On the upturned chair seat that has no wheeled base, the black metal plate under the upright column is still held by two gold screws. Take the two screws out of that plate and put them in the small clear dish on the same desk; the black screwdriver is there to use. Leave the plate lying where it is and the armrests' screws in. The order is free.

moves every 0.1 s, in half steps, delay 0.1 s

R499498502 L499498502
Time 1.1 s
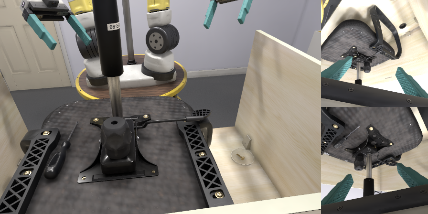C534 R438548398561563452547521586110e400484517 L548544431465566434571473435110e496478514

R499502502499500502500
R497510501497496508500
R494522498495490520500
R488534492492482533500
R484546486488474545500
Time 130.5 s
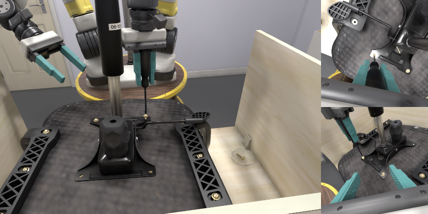C534 R433572399573557463455500411074e398481494 L487576392497600493403496476027e511480477

L499500502496606494500
L499498504496606492500
L499498504496606492500
L499498504496606492500
L501498503496606494500
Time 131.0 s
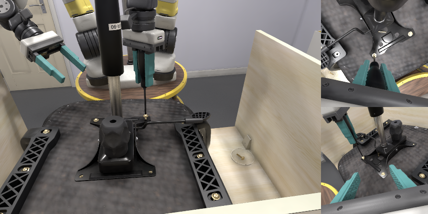C534 R433572399573557463455500411074e398481494 L487576392497600493427502569027e512480477

L501498504496606494500
L501498504496606492500
L501498504496606492500
L501498504496606492500
L501498504496606494500
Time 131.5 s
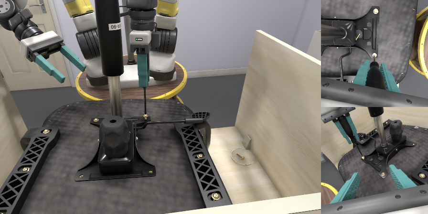C534 R433572399573557463455500411074e398481494 L487576392497600493519507598027e513481477

L501498503496606494500
L503498503496602492500
L501498503498584495500
L501500503497562497500
L501500503499534497500
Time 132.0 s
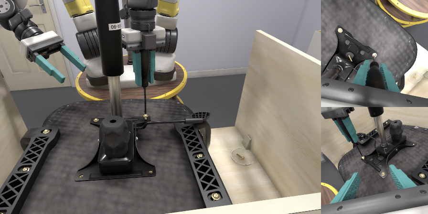C534 R433572399573557463455500411074e398481494 L487576392497600493590506543027e515481477

L501500503
L499504502
L499508502500496500500
L501506503499478502500
L499502502501452504500
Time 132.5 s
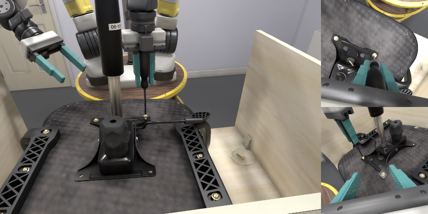C534 R433572399573557463455500411074e398481494 L487577392497600494595504530027e515481476

L499502502502424507500
L498502499502404507500
L498502499502396507500
L498502499504394508500
L500502500501394509500
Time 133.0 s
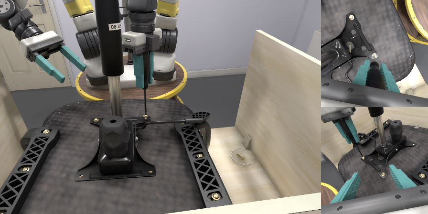C534 R433571399573557463455500411074e398481494 L487577392497600494552507585027e514481476

L500502500501394509500
L500502500502392507500
L501502498502392507500
L503502499502392507500
L503502499502392507500
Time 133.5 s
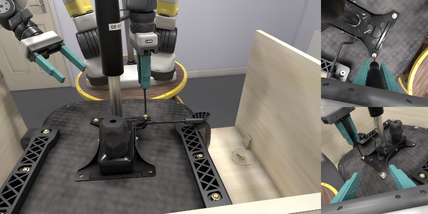C534 R433572399573557463455500411074e398481494 L487577392497600494456504590027e512481476

L502502501502394507500
L502502501502394507500
L504502501502392507500
L502502501502392507500
L504502501502392507500
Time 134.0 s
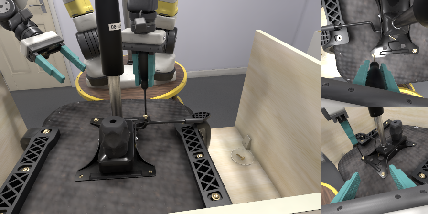C534 R433572399573557463455500411074e398481494 L487577392497600494401497512027e511481476

L504502501502392507500
L503502503502394507500
L501502503502394505500
L501502503502392505500
L503502503504392508500
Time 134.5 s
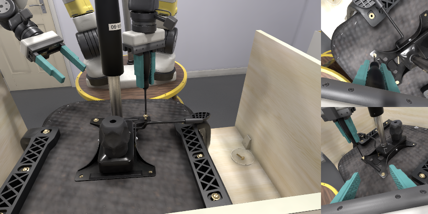C534 R433572399573557463455500411074e398481494 L487577392497600493436493423027e510480477

L503502503502394507500
L501502504502396505500
L501502504502414505500e487498500
L501502503502436505500
L501502503501464503500
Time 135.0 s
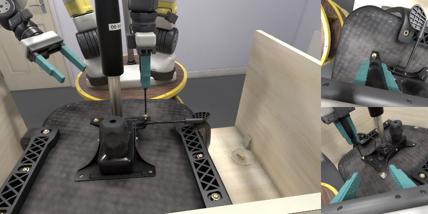C534 R433572399573557463455500411074e398481494 L487577392497600493524494403027e509480478

hold
hold
L501496503
L501492504500504500500
L501490503499524497500
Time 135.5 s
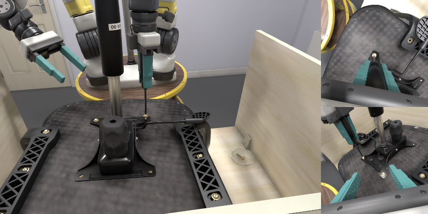C534 R433572399573557463455500411074e398481494 L488577392496600493539495408027e508480478

L501492503497548497500
L499496502498574495500
L502498501498594493500
L500498500496602492500
L502498501496604494500
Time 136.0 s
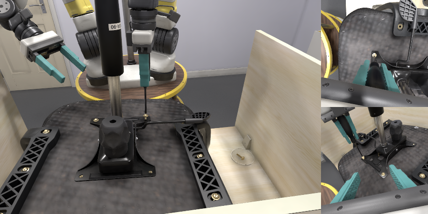C534 R433572399573557463455500411074e398481494 L487576392497600494487493401027e509480478

L500498500496606494500
L500498500498606493500
L499498502496606492500
L499498502496606494500
L499498502496606492500
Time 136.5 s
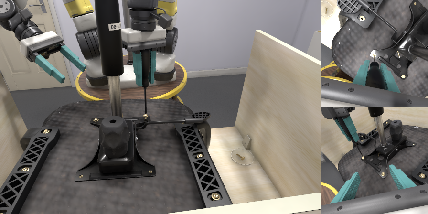C534 R433572399573557463455500411074e398481494 L487576392497600493410494458027e510480477

L499500502496606492500
L499500502496606492500
L499498504496606492500
L499498504498606493500
L499498504498606493500
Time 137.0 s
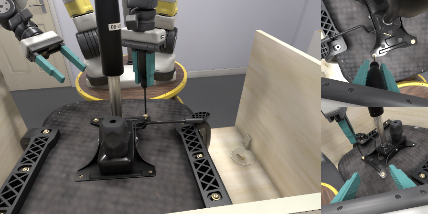C534 R433572399573557463455500411074e398481494 L487576391497600493415501553027e511480477

L501498503496606494500
L501498504496606494500
L501498504496606494500
L501498504496604492500
L501498504496604492500
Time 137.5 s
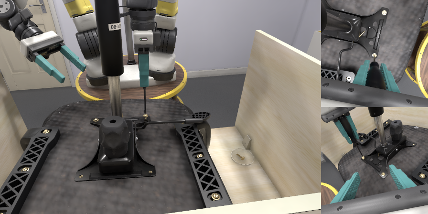C534 R433572399573557463455500411074e398481494 L487576392497600494499506600027e512480477

L501498504496606494500
L501498503496606494500
L501498503496602494500
L501500503498584495500
L503500503498562495500
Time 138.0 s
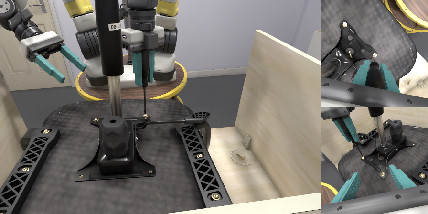C534 R433572399573557463455500411074e398481494 L487576392497600493583507556027e514481477

L501498503499534497500
L501500503
L501506503500502500500
L501508503500496500500
L499506502499476502500
